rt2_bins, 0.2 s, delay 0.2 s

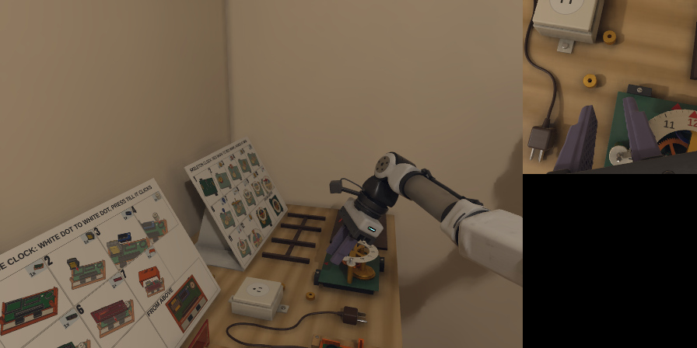R 770 82 897, 47 22 -86, 53 -84 7, 27. Base. Camera 570 791 1305, 45 -84 -29, -88 -47 -2

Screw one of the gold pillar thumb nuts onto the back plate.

0 130 132 127 121 135 155 193 128 128 128
